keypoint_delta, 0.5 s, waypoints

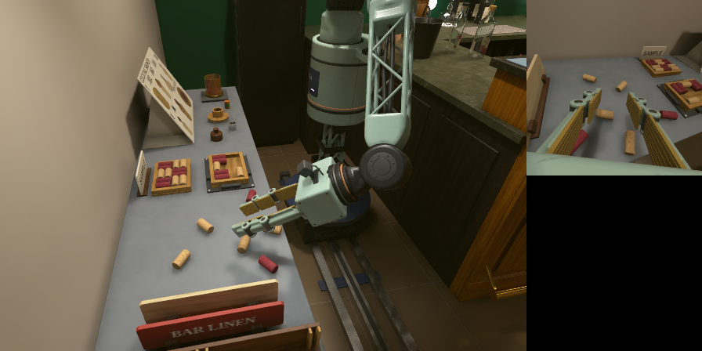R -44 538 581, -82 54 18, 20 -2 98, 60. Base. Camera 625, -1 58 81, 100 1 0

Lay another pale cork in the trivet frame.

R501515486498496497496498498 B500500500
